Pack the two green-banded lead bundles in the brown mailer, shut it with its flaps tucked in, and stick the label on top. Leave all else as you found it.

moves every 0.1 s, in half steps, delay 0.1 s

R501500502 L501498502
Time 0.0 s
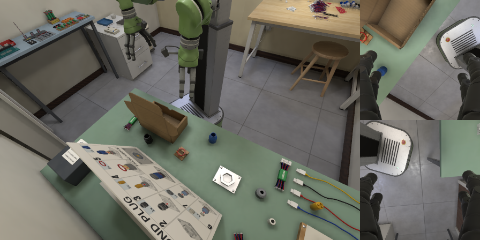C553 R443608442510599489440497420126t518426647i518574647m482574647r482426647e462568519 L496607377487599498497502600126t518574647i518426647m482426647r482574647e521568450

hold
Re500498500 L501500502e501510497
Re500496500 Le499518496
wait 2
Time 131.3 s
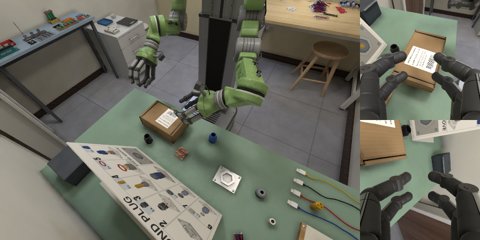C553 R446615389464558427454421460025t518480646i518520647m482521647r482479647e488603505 L498616350421556523528500596041t518528647i518472647m482472647r482528647e562597410

L537484497499492496500
L519492499
hold
hold
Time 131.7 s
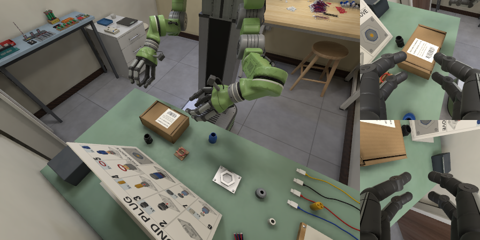C553 R446615389464558427454421460025t518480646i518520647m482521647r482479647e488603505 L503615350421558520525500597041t518528647i518472647m482472647r482528647e564596411

hold
hold
hold
hold
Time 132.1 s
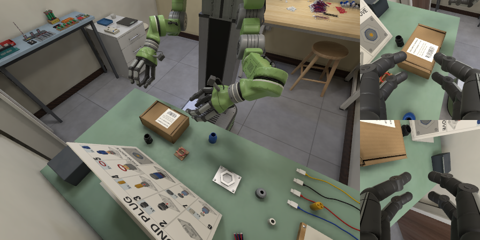C553 R446615389464558427454421460025t518480646i518520647m482521647r482479647e488603505 L503615350421558520525500597041t518528647i518472647m482472647r482528647e564596411

hold
hold
hold
hold
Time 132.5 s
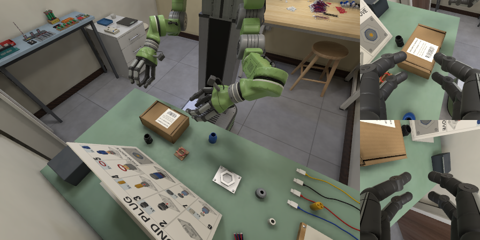C553 R446615389464558427454421460025t518480646i518520647m482521647r482479647e488603505 L503615350421558520525500597041t518528647i518472647m482472647r482528647e564596411

hold
hold
hold
hold
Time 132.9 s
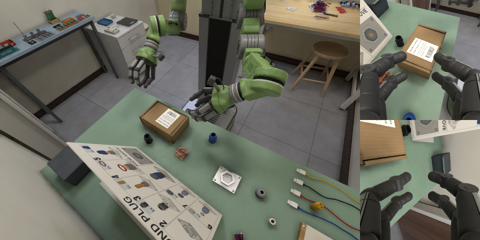C553 R446615389464558427454421460025t518480646i518520647m482521647r482479647e488603505 L503615350421558520525500597041t518528647i518472647m482472647r482528647e564596411

done
